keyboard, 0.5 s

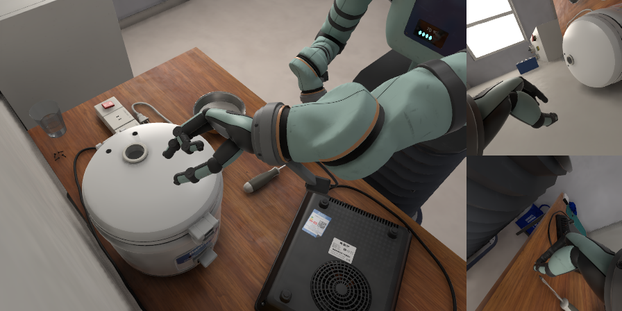R 229 734 591, -11 99 -8, 57 0 -82, 0, tips 13 31 105, 14 42 105, 5 36 57. L -66 352 247, -81 47 -36, 41 0 -91, 15, tips 13 -20 104, 13 -59 105, 5 -37 62. Camera 778, 1 80 59, 100 -1 0

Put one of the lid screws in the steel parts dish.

R> a39 r20 w17 L> x1
